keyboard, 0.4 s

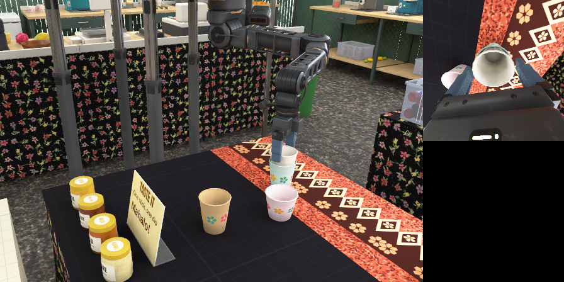R 227 527 1100, 0 100 0, 55 0 84, 94. Camera 658, 0 41 91, 100 -1 0

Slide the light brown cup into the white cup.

> a1 r22
